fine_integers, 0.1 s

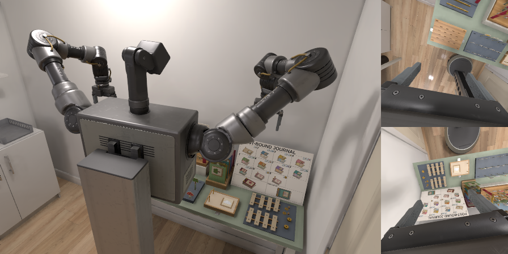R 450 -388 1323, 0 0 -100, 0 100 0, 110. L 418 440 1292, 0 0 -100, 0 -100 0, 110. Base. Camera -587 -382 1797, 85 28 -45, 33 -94 3
44962,-38800,132278,7,31376,-40,11000,41833,43992,129203,31384,8,63,11000,0,0,0

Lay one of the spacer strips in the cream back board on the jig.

45417,-39117,131992,15,31411,0,11000,42283,43674,129158,31416,1,0,11000,2324,114,1049
